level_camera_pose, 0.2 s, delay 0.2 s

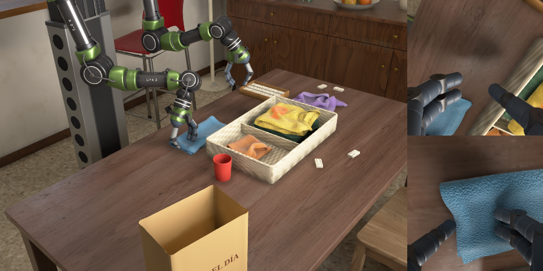R -104 840 1380, 6 100 7, 67 -9 74, 46, tips 0 -32 146, 12 31 147, -12 31 146. L 115 712 1627, 0 100 0, 96 0 -29, 32, tips 0 25 146, 12 -24 146, -12 -24 147. Base. Camera 864, -2 51 86, 100 4 0
R474710595506600507567491574046t500500500i500500500m500500500 L529678657500600500596500471032t500500500i500500500m500500500 B500500500

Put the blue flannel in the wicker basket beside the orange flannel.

R474712595506600507567491574046
